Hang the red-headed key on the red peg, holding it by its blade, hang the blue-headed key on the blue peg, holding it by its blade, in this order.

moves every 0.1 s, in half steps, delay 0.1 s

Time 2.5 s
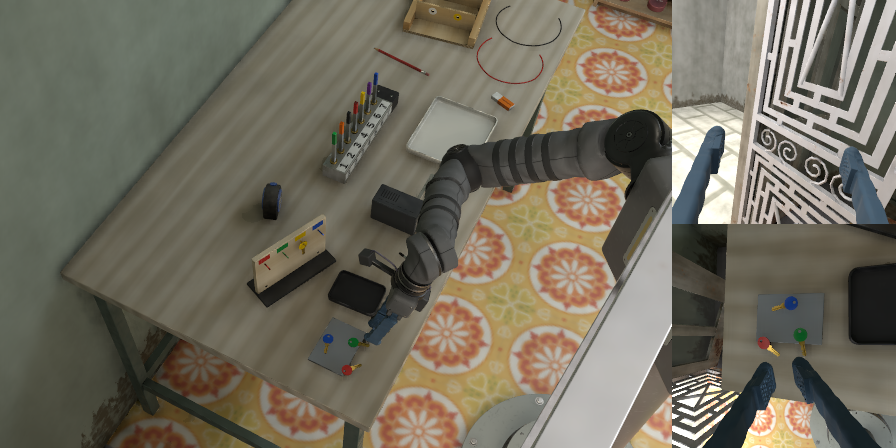C555 R521858428470595488529521593020e567826510 L615818257401507491491497600124e686855335

R502558476
R500536490497502497500
R500518497
hold
R500502500500500500500
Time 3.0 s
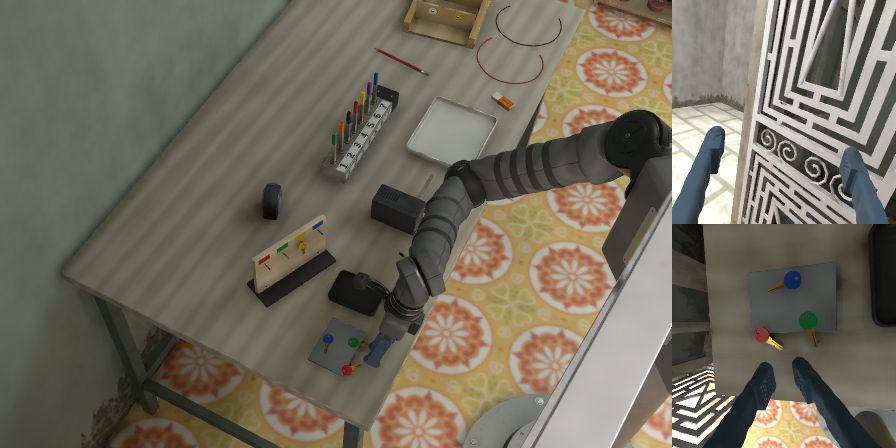C555 R522866425474596487533521592020e570829507 L615818257401507491491497600124e686855335

R500500500
hold
R496502499501494498495
R490506500507484495500
R486510499512472492500
R483512499517462488500
R484514500520454485500e477482465
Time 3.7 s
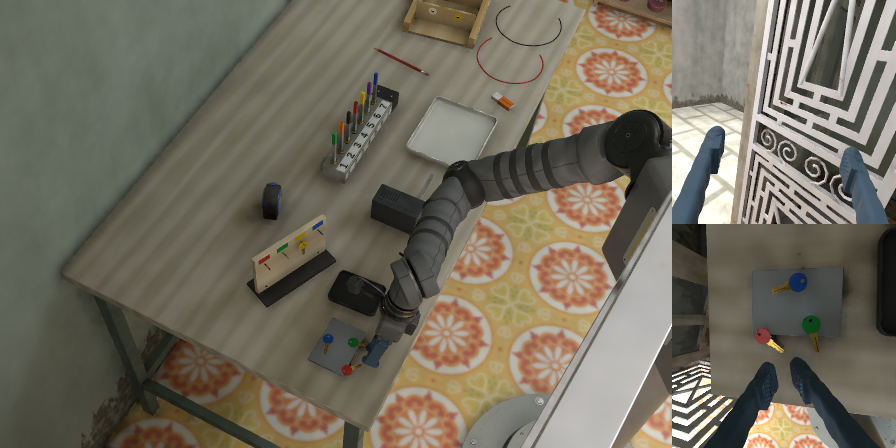C555 R520867425478597489522516596015e567827504 L615818257401507491491497600124e686855335

R487514500518450484500
R491514498515448481500
R493512499515448481500
R494514501512454482500
R494516501509464486500
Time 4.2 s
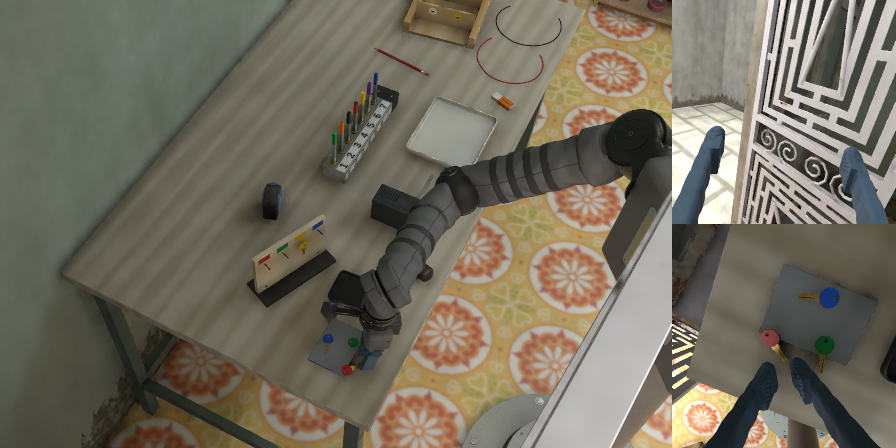C555 R517870425495600497485502599015e562823496 L615818257401507491491497600124e686855335

R497518500505476491500
R499520502
R500518500
R500514500
R498508496
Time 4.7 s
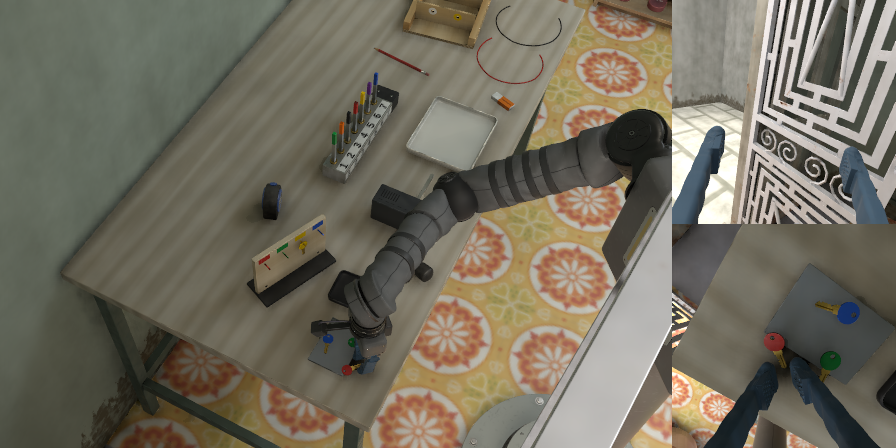C555 R517874425500600500471500596015e562823493 L615818257401507491491497600124e686855335

R498504493
R498502490500508500500
R500500487500522500500
R501500486500536500500e500502487
R501500486500542500500
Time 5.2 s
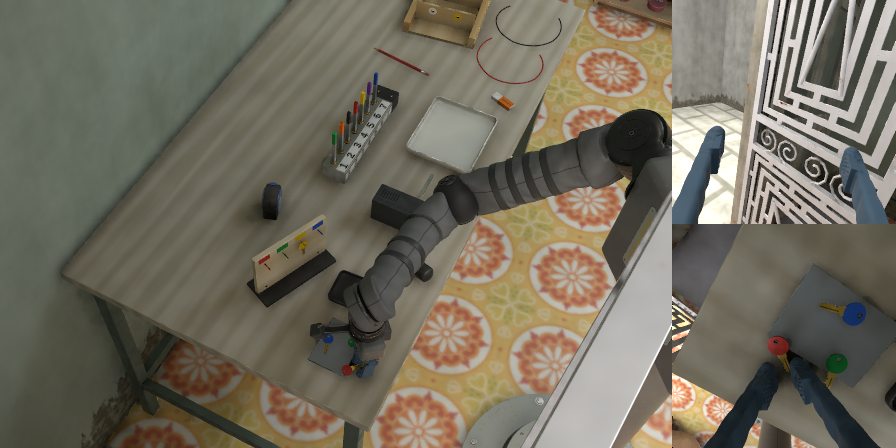C555 R517875423500600500479500598015e562824491 L615818257401507491491497600124e686855335

R500500484500544500500
R498500483500544500500
R498502483500544500500
R497502485500544500500
R496502486500544500500
